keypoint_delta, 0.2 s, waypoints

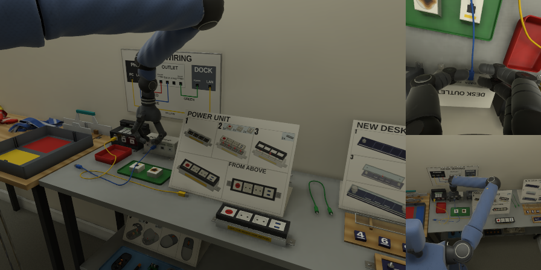R -238 517 1173, -5 100 1, -93 -6 35, 16, tips 0 -20 158, 15 19 160, -15 19 160. Base. Camera 593, 0 38 92, 100 0 0

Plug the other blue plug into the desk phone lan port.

R480503494497499502503499494t500500500i500500500m500500500 B500500500
